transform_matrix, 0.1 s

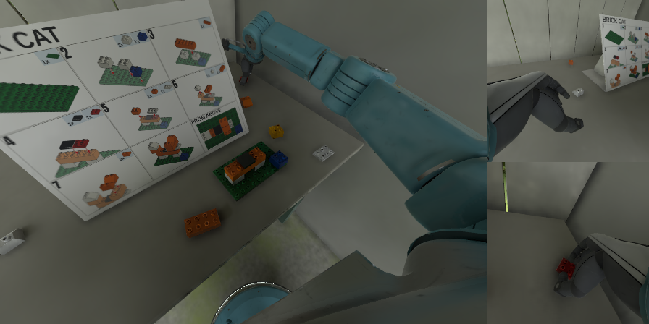R 833 -301 4, 13 19 -97, 82 -57 0, 16, tips 18 24 107, 17 66 108, 6 44 65. L 379 414 93, 6 -70 -71, -100 -9 1, 34, tips 15 -13 124, 15 -80 125, 6 -44 74. Base. Camera 264 -31 339, 53 -25 -81, -43 -90 0
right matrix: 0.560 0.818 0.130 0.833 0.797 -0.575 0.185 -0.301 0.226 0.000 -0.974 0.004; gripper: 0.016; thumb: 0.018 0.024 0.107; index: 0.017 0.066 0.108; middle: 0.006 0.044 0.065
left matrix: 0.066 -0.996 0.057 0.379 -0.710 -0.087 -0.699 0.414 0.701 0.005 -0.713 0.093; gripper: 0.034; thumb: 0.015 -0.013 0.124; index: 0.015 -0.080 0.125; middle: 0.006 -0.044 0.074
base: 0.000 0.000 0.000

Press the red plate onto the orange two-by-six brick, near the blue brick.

right matrix: 0.560 0.818 0.131 0.833 0.797 -0.575 0.185 -0.301 0.227 0.001 -0.974 0.021; gripper: 0.001; thumb: 0.016 0.028 0.105; index: 0.018 0.059 0.106; middle: 0.006 0.045 0.063
left matrix: 0.066 -0.996 0.058 0.379 -0.710 -0.087 -0.699 0.414 0.701 0.005 -0.713 0.093; thumb: 0.016 -0.013 0.124
